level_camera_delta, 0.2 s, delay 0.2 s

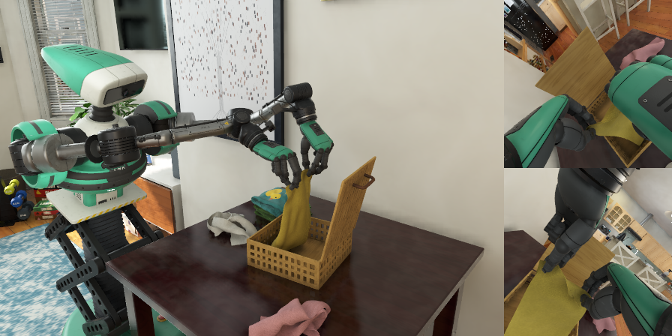R 92 383 991, 25 94 -24, 70 -34 -62, 0, tips 18 42 122, 23 59 125, 6 57 124, -10 43 56, -22 42 51. L 154 367 1061, -15 98 16, -66 -22 72, 0, tips 16 -39 124, 24 -53 125, 6 -53 124, -10 -43 56, -22 -42 51. Camera 1352, -1 32 95, 100 3 0

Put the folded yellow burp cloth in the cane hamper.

R528520484496489495499t499509497i499494497m500495497r500500500l501499500 L524519487495500495500t501485494i498509497m500505497r500500500l501501500
